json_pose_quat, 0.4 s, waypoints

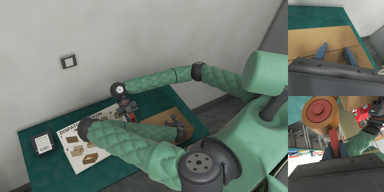R 556 115 284, -77 7 -64, -20 -97 14, 22. L 504 -151 129, 65 -49 -58, -60 -80 0, 55. Base. Camera -5 591 1375, 48 -45 -75, -65 -76 5
{"right": {"position": [0.556, 0.115, 0.284], "rotation": [0.021, 0.896, -0.121, -0.426], "gripper": 0.022}, "left": {"position": [0.504, -0.151, 0.129], "rotation": [0.144, 0.844, -0.280, 0.434], "gripper": 0.055}, "base": [0.000, 0.000, 0.000]}

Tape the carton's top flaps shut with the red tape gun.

{"right": {"position": [0.557, 0.116, 0.280], "rotation": [0.022, 0.897, -0.122, -0.425], "gripper": 0.000}, "left": {"position": [0.504, -0.151, 0.125], "rotation": [0.142, 0.846, -0.281, 0.431]}}
